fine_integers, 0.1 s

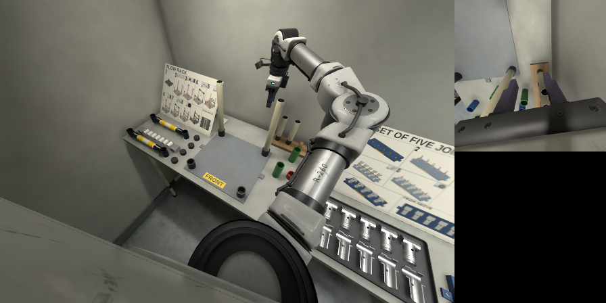R 874 14 245, 0 0 -100, 99 -15 0, 46. Base. Camera 243 22 621, 61 19 -77, 29 -96 0
87379,1446,24474,-23853,-20441,23,4625,0,0,0

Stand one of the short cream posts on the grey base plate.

88153,-3424,22207,-24469,-19698,19,4625,2,-1,0
